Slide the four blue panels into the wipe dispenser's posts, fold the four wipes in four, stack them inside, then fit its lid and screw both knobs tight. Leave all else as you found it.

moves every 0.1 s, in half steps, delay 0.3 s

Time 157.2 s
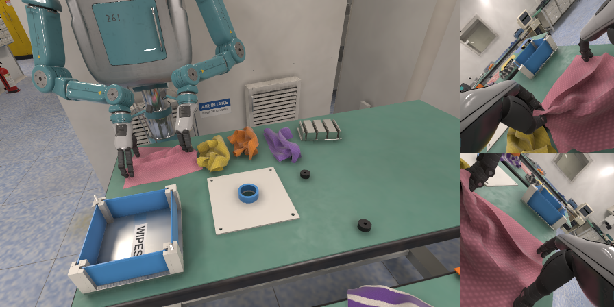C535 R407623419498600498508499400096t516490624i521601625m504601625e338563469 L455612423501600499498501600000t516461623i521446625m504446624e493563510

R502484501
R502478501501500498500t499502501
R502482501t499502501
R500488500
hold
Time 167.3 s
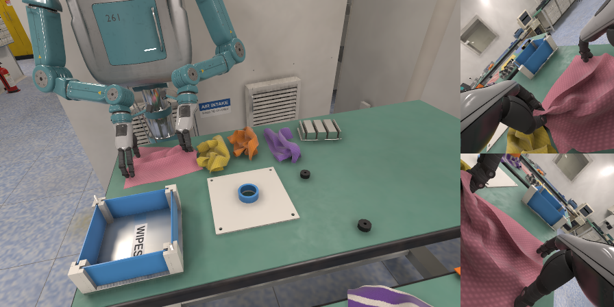C535 R408623419499600499508499400094t515492624i521601625m504601626e338563470 L455612423501600499498501600000t516461623i521446625m504446624e493563510

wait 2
R499506502
Rt501503501
hold
Rt500503501m500499500
R499502502
R496492502
R496480502501502503500
R499472502t500499500m500501500
R502474501500500500500
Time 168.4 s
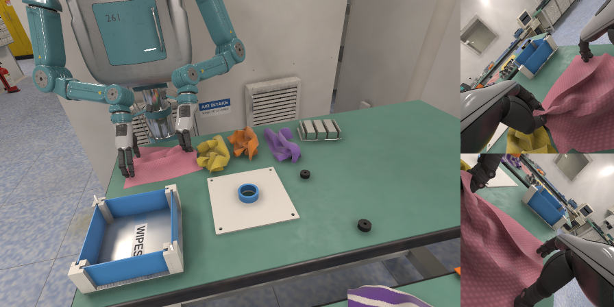C535 R408623419499600499508499400092t515493624i521601625m504601625e338563470 L455612423501600499498501600000t516461623i521446625m504446624e493563510

R500482500t499498500
R498490499
hold
hold
hold
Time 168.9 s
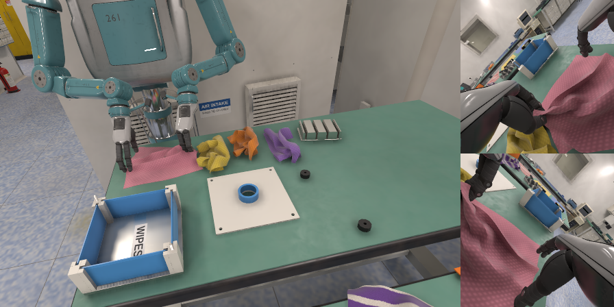C535 R407617420498600499508499400093t515493625i521601625m504601625e337563470 L455612423501600499498501600000t516461623i521446625m504446624e493563510

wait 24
Rt500499500i500501500m500501500
Rt500495499i500505499m500505500
hold
hold
hold
hold
hold
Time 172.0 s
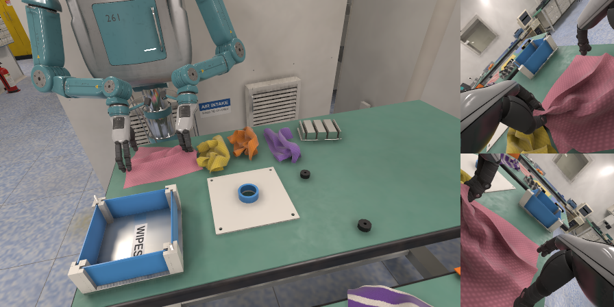C535 R407617420498600499508499400096t515490623i521605625m504605625e337563470 L455612423501600499498501600000t516461623i521446625m504446624e493563510

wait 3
R503500499t500508502i500495501m500498500
Rt500513501i500489501m500492500
R501500498t500516501i500486501m500488500
Rt500512500i500488500m500488500
Rt500511500i500489500m500488500
Rt500506500i500491500m500488500
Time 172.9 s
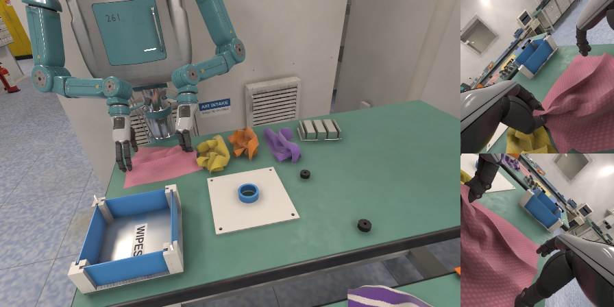C535 R408617420498600499508499400087t515497625i521597626m504601625e337563470 L455612423501600499498501600000t516461623i521446625m504446624e493563510

Rt500506500i500496500m500494500
Rt500503500i500497500m500495500
R500502500t500503500m500499500
R500506500498498499500t500501500m500498500
R502512501t500503500i500498500
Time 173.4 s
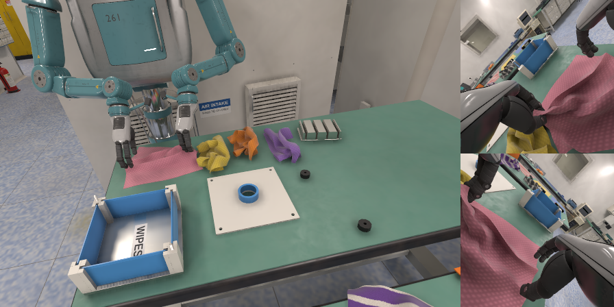C535 R407617420498600499508499400058t515511624i521583626m504585625e337563469 L455612423501600499498501600000t516461623i521446625m504446624e493563510

R500518500t500499500i501500500m500498500
R500518500t500499500i501500500
R500516500i500501500
R500512500
R500510500
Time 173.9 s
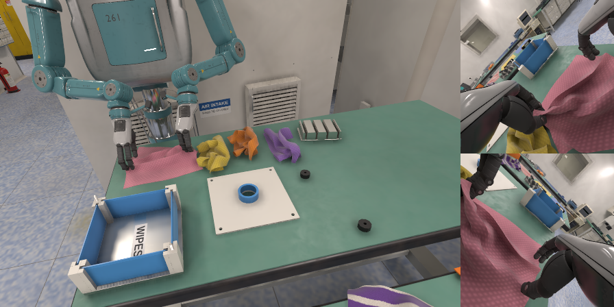C535 R407619420498600498508499400054t515513624i521581626m504583625e337563470 L455612423501600499498501600000t516461623i521446625m504446624e493563510

hold
hold
hold
R500502500
R500506500
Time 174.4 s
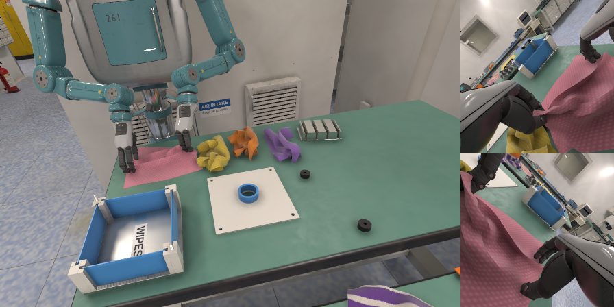C535 R408622420498600498508498400055t515512624i521582626m504582625e338563470 L455612423501600499498501600000t516461623i521446625m504446624e493563510

R500508500
R500508500
hold
R499508502
hold
Rt502501500
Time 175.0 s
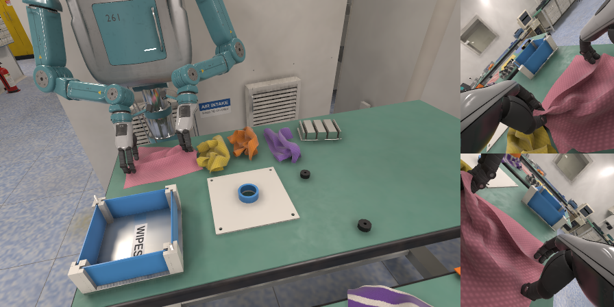C535 R408622419499600499508499400056t514511624i521582626m504582625e338563470 L455612423501600499498501600000t516461623i521446625m504446624e493563510

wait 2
Rt501505500i500495500m500495500
hold
R497506501i500495500m500495500
R497506501t501505501i500495500m500495500
Ri500494500m500495500
Rt501504500i500494500m500495500
Rt501505500i500494500m500495500
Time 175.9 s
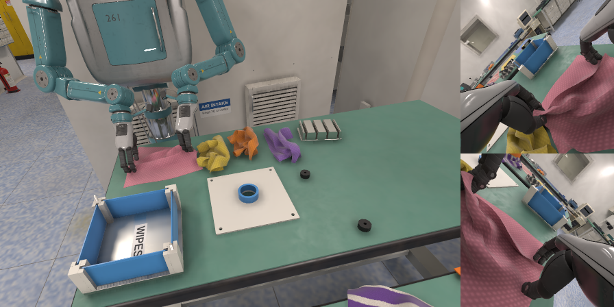C535 R408622420499600499509499400048t514514624i521577626m504577625e338563470 L455612423501600499498501600000t516461623i521446625m504446624e493563510

Rt501506500i500494500m500495500
Ri500494500m500495500
Rt501506500i500494500m500495500
Rt500506500i500494500m500495500
Rt500506500i500494500m500495500
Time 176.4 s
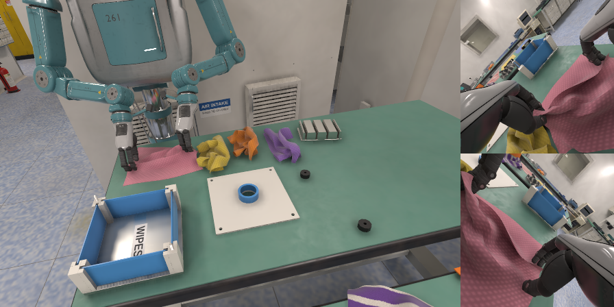C535 R408622420499600499509499400036t515517625i521568626m504569625e338563470 L455612423501600499498501600000t516461623i521446625m504446624e493563510

Rt500506500i500494500m500495500
Rt501507500i500493500m500495500
R497506501t501507500i500493500m500495500
Rt501507500i500493500m500495500
Rt500507500i500493499m500495500
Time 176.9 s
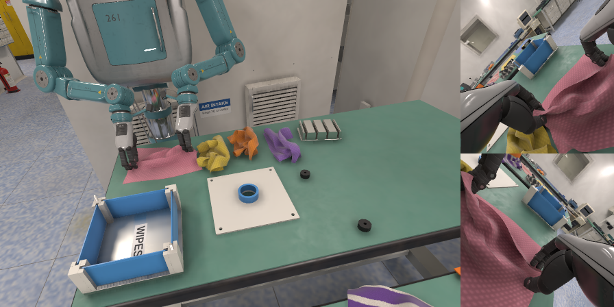C535 R408622420499600499508499400022t514523625i521559626m504561625e338563470 L455612423501600499498501600000t516461623i521446625m504446624e493563510

Rt500507500i500493498m500494500
R498508499t500507500m500494500
Rt500507500i500496499m500494500
Rt501503499m500494499
R497508501t501509498m500498499
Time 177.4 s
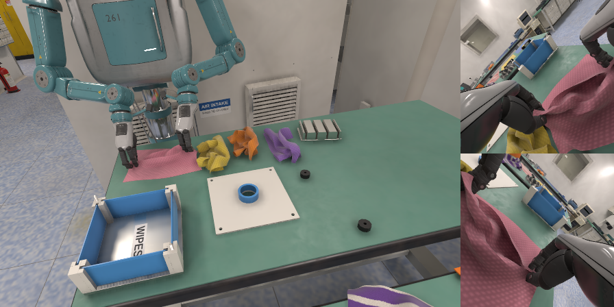C535 R408622420499600499508499400005t515532625i521550625m504553626e338563471 L455612423501600499498501600000t516461623i521446625m504446624e493563510

Rt502515496i499492497m500496498
R497506501t503520494i498489495m500495497
Rt503519494
Rt503519494i498488495
hold
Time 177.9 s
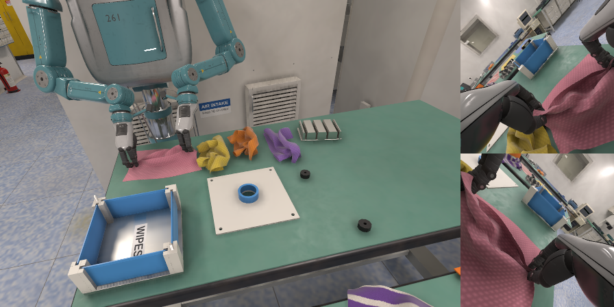C535 R408622419499600498508499400000t514535625i522549625m504550626e338563471 L455612423501600499498501600000t516461623i521446625m504446624e493563510

R497508501
Rt503519493
Rm501493497
hold
R497506501
hold
hold
R496508502t503520493
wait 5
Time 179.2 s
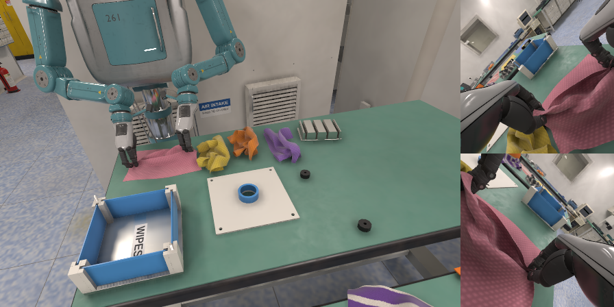C535 R408622419499600498508498400000t514535625i521548625m503549626e338563471 L455612423501600499498501600000t516461623i521446625m504446624e493563510

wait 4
R497504501 L500498500
R496498502 L498496499
R494490501 L498494499
R496480500 L497492498
R497472498 L497490498
R495468497 L494488498
R492466497500498500500 L492486502500498500500
R490468501501496498500 L490484505
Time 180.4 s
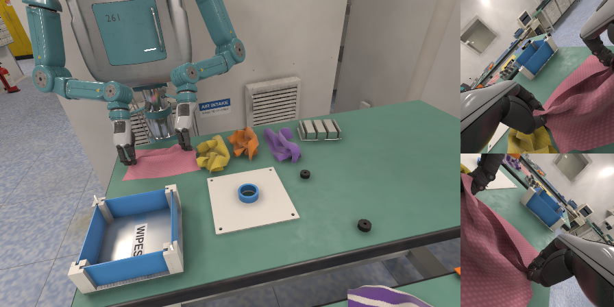C535 R407619420499600498508499400000t514536625i521548625m503549626e337563471 L454611423501600499498501600000t516461623i521446625m504446624e493563509

R487468501501494498500 L487484508500496500500
R486470500502492501500 L486482510500494500500
R484470502502490501500 L484480514500494500500
R483470501501488498500 L483480515502494501500
R482472502501488498500e467484485 L483480515502494501500
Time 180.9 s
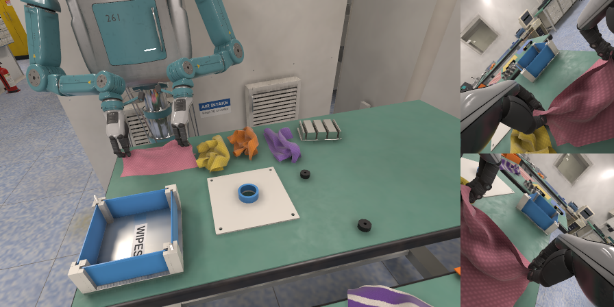C535 R404611419499600499512499401000t514536625i521548625m504549626e333562470 L452607424501600499496501600000t516461623i521446625m504446624e492563509

R482472502503488499500 L486480515502494501500
R485472505502490501500 L487480516500494500500
R487472508500494500500 L489478517500496500500
R491472513500496500500 L490476520
R494472517 L494474520501498498500
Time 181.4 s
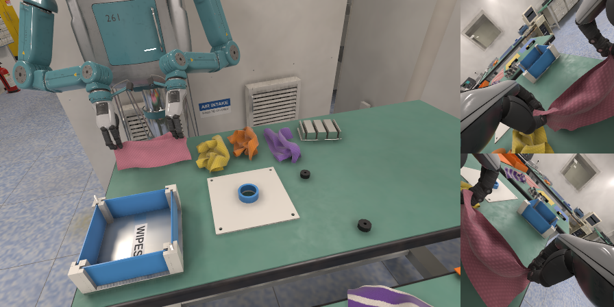C535 R400603420500600500522500402000t514536625i521548625m504549626e325558467 L448601428500600500490500600000t516461623i521446625m504446624e488565511

R495472518 L494474520e503500502
R497474519 L495474518
R498476518 L498476518
R496480517 L497478515
R497486512 L498484511
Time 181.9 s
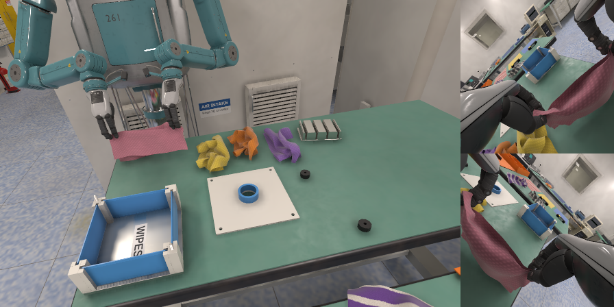C535 R398595424500600500525500403000t514536625i521548625m504549626e321557467 L446595433501600500488500599000t516461623i521446625m504446624e487565513

R498490506 L498490506
hold
hold
hold
hold
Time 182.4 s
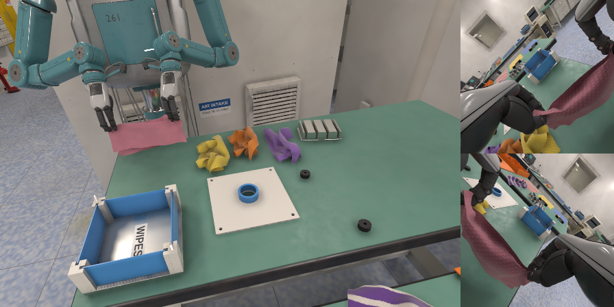C535 R397591427500600500525500403000t514536625i521548625m504549626e321557468 L445590436501600500488500599000t516461623i521446625m504446624e487565514

hold
hold
hold
hold
hold
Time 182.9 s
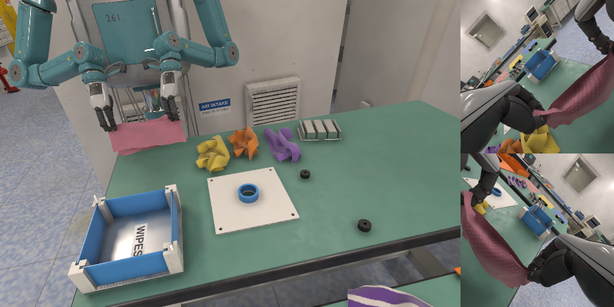C535 R397591427500600500525500403000t514536625i521548625m504549626e321557467 L445590436501600500488500599000t516461623i521446625m504446624e487565513

hold
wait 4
R499504502 L499504502499500502500
R499508502 L499510502
R501516503 L501518503
R501522503 L500524504
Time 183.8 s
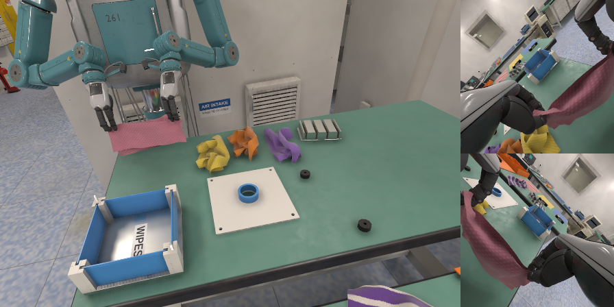C535 R397591427500600500525500403000t514536625i521548625m504549626e321557467 L445590436501600500488500599000t516461623i521446625m504446624e487565513

R501528503 L500530504
R501530503500498500500 L501534503
R502530497 L502534497
R502528489 L502530489501500503500
R504526483 L502526482
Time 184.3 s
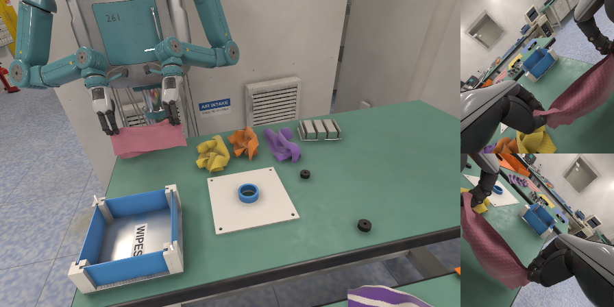C535 R397596428500600500525500403000t514536625i521548625m504549626e321558469 L445595437500600500488500599000t516461623i521446625m504446624e487565516

R505524477 L504524476
R506522473e507496485 L506522473
R505522470 L507520471
R505520470 L505520470
R505520470 L504522472
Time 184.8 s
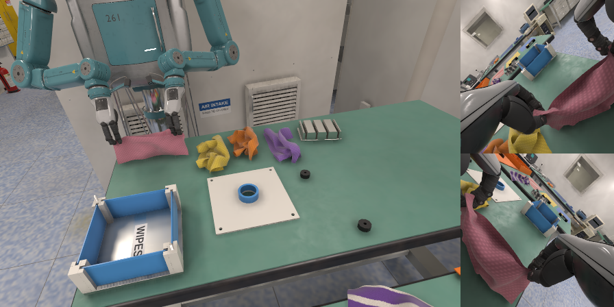C535 R398603425500600500525500403000t514536625i521548625m504549626e322558469 L446603433499600500488500599000t516461623i521446625m504446624e487565516

R505520470 L505520470
R505520470 L505522470
R507520471 L505520470
R507522471 L505520470
R505522470 L505520470
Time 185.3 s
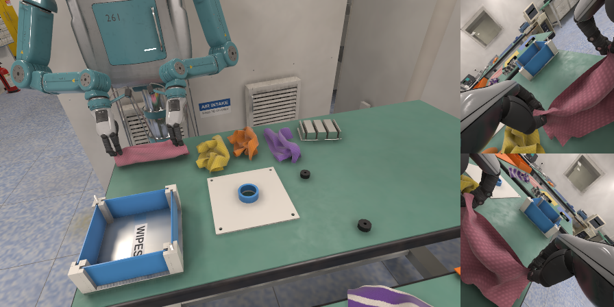C535 R400609417499600500525500403000t514536625i521548625m504549626e324558466 L447609426499600500488500599000t516461623i521446625m504446624e486565510

R506520468 L505520470
R506518468 L508520469
R505518470 L506518468
R506516468 L506516468
R506516468 L506516468
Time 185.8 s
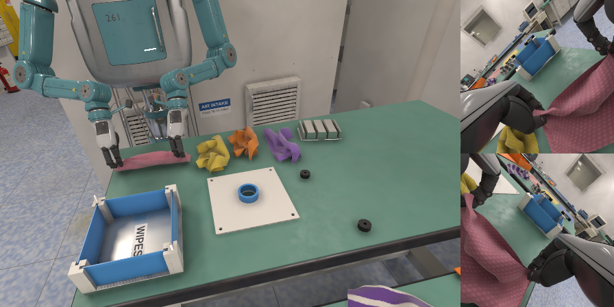C535 R401615409500600500526500403000t514536625i521548625m504549626e329558463 L448614418499600500488500599000t516461623i521446625m504446624e484565504

R504514472 L505514470
R505512474 L504512476
R504508483 L504508483
R502506489 L502506489
hold
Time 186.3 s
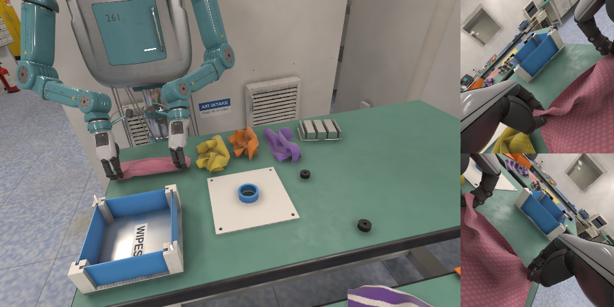C535 R403619400500600500525500403000t514536625i521548625m504549626e333557459 L450619409499600500488500599000t516461623i521446625m504446624e482564498

hold
R500500500
hold
hold
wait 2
L502502501
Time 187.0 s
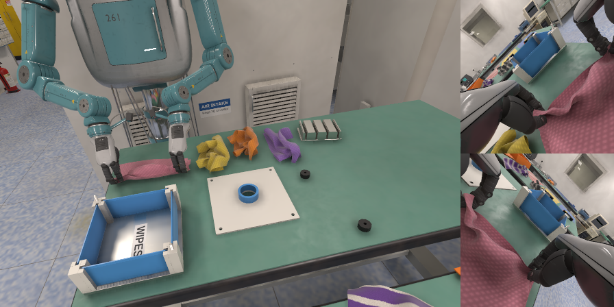C535 R403620398500600500525500403000t514536625i521548625m504549626e335557458 L450620407499600500488500599000t516461623i521446625m504446624e482564496

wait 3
Rt503516495i499492497m501497498 Lt500491497i499505498m500500499
Rt502502498i500507501m500510500 Lt499504500i500494500m500491501
Rt501486500i500525502m500523500 Lt499518501i500481501m500485501
Rt501480500i500526501m500527500 Lt499524502i500477501m500482501
Rt500480500i499524498m500519499 Lm500484501
Ri500512498m500510500
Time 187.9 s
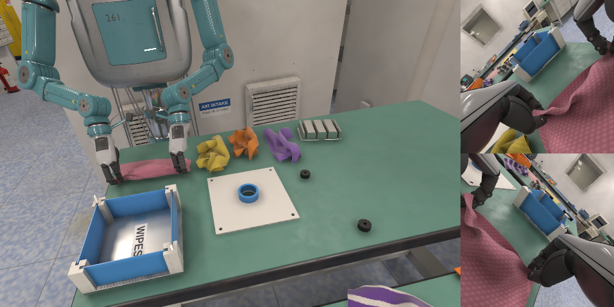C535 R403620398500600500525500403001t514536624i521551626m504553625e335557458 L451621407499600500488500599004t516461623i521444624m504442624e482564496

Rt500496500m500503500
Ri500501500 Lm500498500
hold
hold
hold
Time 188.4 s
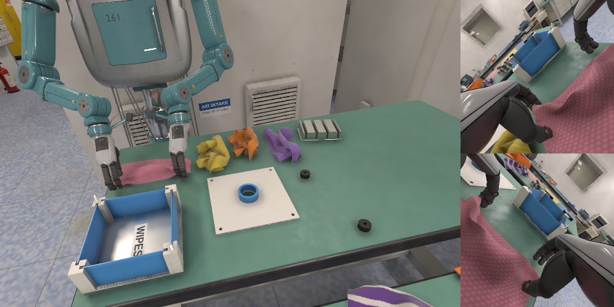C535 R403620398500600500525500403047t515515624i521578625m504577626e335557458 L451620407499600500488500599047t515484625i521422626m504423625e482564496

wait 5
R499498494 L503496495501502498500
R500494486e499494487 L506492487
R500488478e499490483 L509488479499500497500e509494479
R500486474e502490482 L509484475
R499480473 L510478473
R497474475 L511474476
R492466478 L514466483
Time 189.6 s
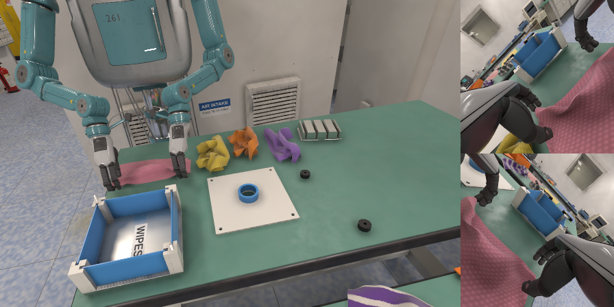C535 R403619395500600500526500403047t515516625i521578625m504577626e335556456 L452619404500600500489500599047t515485625i521422626m504423625e483563493

R488458485 L515460491
R486452496 L513452501
R482446505 L514444511
R480446513 L513444520
R481448519 L511450524
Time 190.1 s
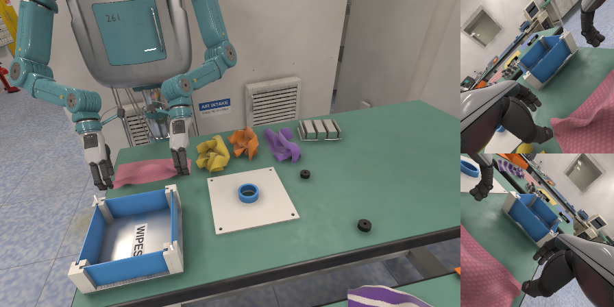C535 R402611389500600500525500403047t515516625i521578625m504577626e334553452 L455611399501600500489500599047t515485625i521422626m504423625e485561489

R485462516 L509464520
R493484507500502500500 L503482509
R499498502
hold
hold
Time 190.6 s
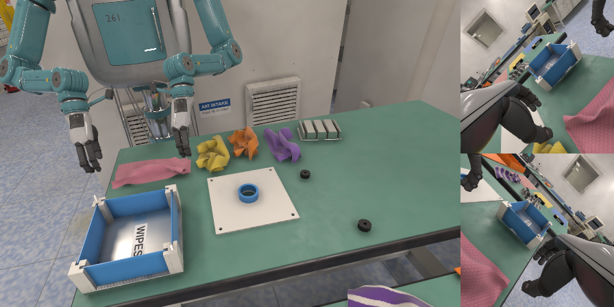C535 R397598392500600500525500403047t515516625i521578625m504577626e327551452 L458598404501600499489501599047t515485625i521422626m504423625e490560492

R501502506500498500500t500502500i500499500m500499500
R501506513503496499500t501507499i500496499m500498499
R499510523504494500500t500503500i500498500m500497500e486496503
R497514531503490502500t500504500i500498500m500498500
R496518540503488502500t500508499i500495500m500497500
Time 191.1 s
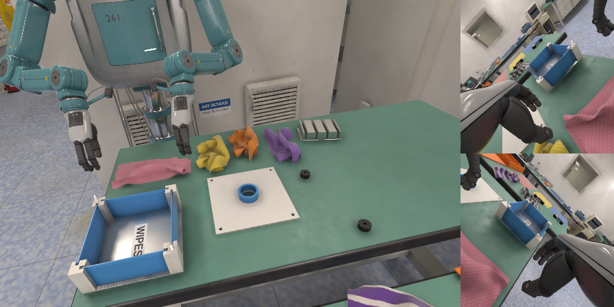C535 R397598393500600500525500403046t515516625i521577625m504577626e327551452 L458598404501600500489500599047t515485625i521422626m504423625e490560492

R497522548506488502500t500499500i500499500m500499500
R497522548508488503500
R499520549508486503500
R499520549506486502500t500498500
R496522550505486503500
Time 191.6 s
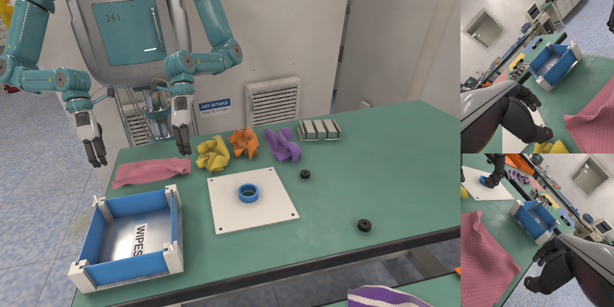C535 R396602402499600504533504406034t515524624i521572625m504574625e322551455 L458598404501600500489500599047t515485625i521422626m504423625e490560492

R497522548505486503500
R498522547506486502500
R497522541506488502500
R498520532505492503500
R499522521503496502500
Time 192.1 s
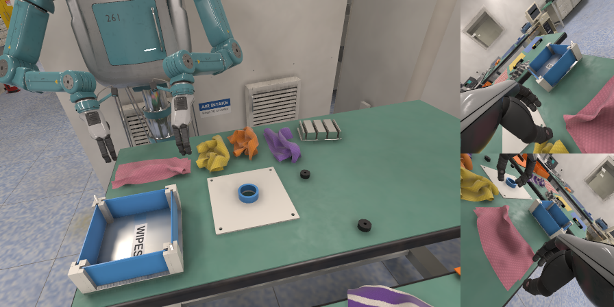C535 R396607415495600508545510411039t515519624i521574625m504574625e319552460 L458598404501600500489500599047t515485625i521422626m504423625e490560492

R500522512502496501500
R500522504
R502522501
R500522500
R500520500
